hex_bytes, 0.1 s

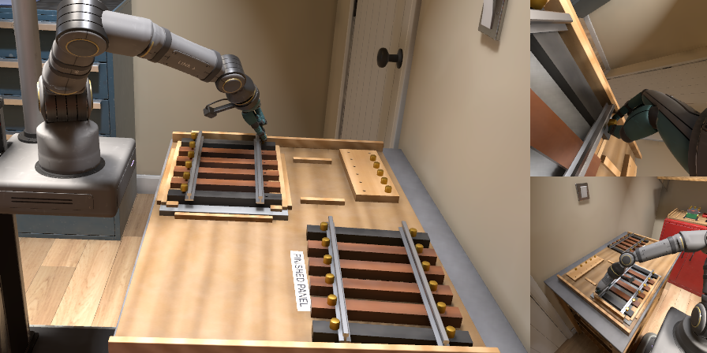R 26 509 1351, 45 89 -2, 8 -2 100, 0, tips 11 32 104, 14 52 106, 6 38 52. Base. Camera 578, 2 41 91, 100 -6 0

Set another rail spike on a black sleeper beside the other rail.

800800800800800800FFF80E7F7802800800800800800800800800800
